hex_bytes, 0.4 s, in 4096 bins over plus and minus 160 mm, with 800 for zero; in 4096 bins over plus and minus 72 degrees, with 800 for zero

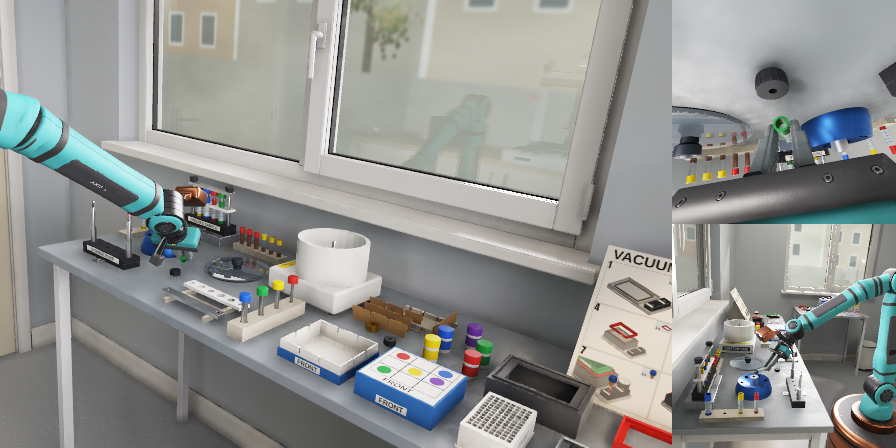R -353 496 1372, 3 71 70, -100 0 5, 17. Camera 533, 3 26 97, 99 -10 0

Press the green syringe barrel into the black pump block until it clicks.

4A387B4988048057F2FF1
